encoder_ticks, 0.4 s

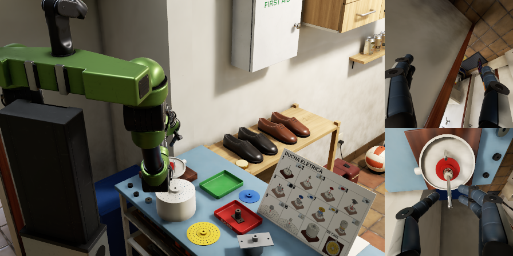R joints -19 17 96 -19 -76 -128, 619 -45 1045, 12 25 -96, -87 49 2, 36, tips 0 -27 145, 12 26 147, -12 26 147. L joints 41 36 77 -30 -114 -46, 532 686 1112, 33 34 -88, -94 6 -33, 126, tips 0 75 145, 12 -74 147, -12 -74 147. Torso joints 772. Base. Camera -994 -765 2129, 82 30 -49, 34 -94 -2
1835,2236,3142,1828,1186,596,36,0,-27,145,12,26,147,-12,26,147,2514,2463,2919,1707,753,1524,126,0,75,145,12,-74,147,-12,-74,147,772,0,0,2048

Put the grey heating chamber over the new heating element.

1868,2221,3315,1799,1015,572,36,0,-27,145,12,26,147,-12,27,147,2514,2462,2922,1706,751,1523,126,0,75,145,12,-74,147,-12,-74,147,771,0,0,2048
